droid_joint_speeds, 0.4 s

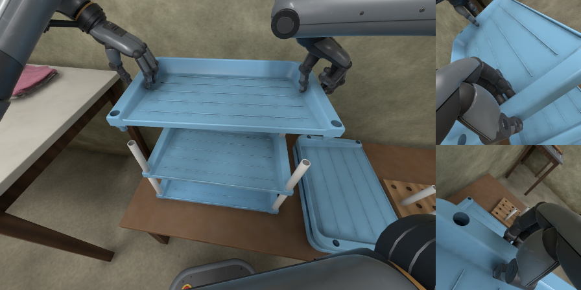R joints 124 84 -110 119 101 -115 153, 482 -333 975, 0 -1 -100, -25 -97 1, 30, tips 17 21 123, 25 67 125, 6 67 125, -14 42 56. L joints 72 48 -31 82 111 -102 -49, 582 121 980, 0 -1 -100, 25 97 -1, 30, tips 17 -24 123, 26 -71 124, 6 -71 124, -15 -70 121. Torso joints 476. Base. Head -10 50. Camera 126 -13 1226, 63 -11 -77, -17 -98 0

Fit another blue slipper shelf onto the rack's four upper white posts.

[0.22, -0.15, -0.36, 0.06, 0.15, 0.23, 0.20, 0.84, 0.000, 0.000, 0.000, 0.000, 0.000, 0.000, 0.000, 0.000, 0.000, 0.000, 0.000, 0.000, -0.01, -0.08, -0.06, -0.23, -0.06, -0.05, -0.27, 0.85, 0.000, 0.000, 0.000, 0.000, 0.000, 0.000, 0.000, 0.000, 0.000, 0.000, 0.000, 0.000, -0.002, 0.000, 0.000, 0.000, 0.00, 0.00]
